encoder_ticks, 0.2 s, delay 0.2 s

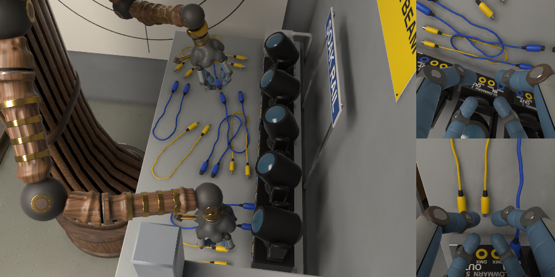R joints 78 49 -100 89 47 -74 -27, 630 -464 116, 14 0 -99, 69 72 10, 30, tips 0 -24 179, 25 0 178, 0 25 178, -25 0 178. L joints 72 19 -101 124 13 -99 10, 563 97 255, 34 -10 -94, -83 44 -35, 43, tips 0 32 179, 31 0 178, 0 -31 178, -31 0 179. Torso joints 655. Base. Camera 632 -955 1391, -5 57 -82, 99 12 2
2930,2610,909,3058,2577,1211,1741,30,0,-24,179,25,0,178,0,25,178,-25,0,178,2867,2263,901,3459,2194,918,2164,43,0,32,179,31,0,178,0,-31,178,-31,0,179,655,0,0,2048

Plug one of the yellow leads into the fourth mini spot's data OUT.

2916,2608,900,3026,2582,1230,1737,37,0,-29,179,28,0,179,0,28,178,-28,0,179,2867,2263,901,3458,2193,919,2164,43,0,32,179,32,0,179,0,-32,179,-32,0,179,655,0,0,2048
